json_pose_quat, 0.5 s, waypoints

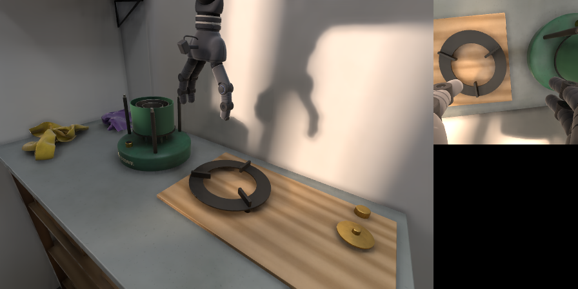R 731 15 1068, 0 2 -100, 20 98 2, 132, tips 0 -78 177, 15 76 178, -15 76 178. Camera 266 -331 1239, 75 48 -45, 56 -82 6
{"arm": {"position": [0.731, 0.015, 1.068], "rotation": [0.000, -0.101, -0.995, -0.008], "gripper": 0.132, "thumb": [0.000, -0.078, 0.177], "index": [0.015, 0.076, 0.178], "middle": [-0.015, 0.076, 0.178]}}

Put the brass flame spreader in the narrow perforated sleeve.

{"arm": {"position": [0.732, -0.105, 1.037], "rotation": [0.000, -0.101, -0.995, -0.005], "gripper": 0.098, "thumb": [0.000, -0.065, 0.177], "index": [0.015, 0.052, 0.178], "middle": [-0.015, 0.052, 0.178]}}
